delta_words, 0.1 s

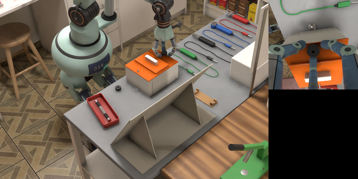R 67 1105 1454, 1 100 -1, 6 -1 -100, 36, tips 0 -26 146, 23 13 146, -22 13 146. Base. Camera 1218, -4 67 74, 100 7 0

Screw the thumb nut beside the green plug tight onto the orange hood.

R right 0 ccw 28 open 1t500500500i500500500m500500500 B500500500
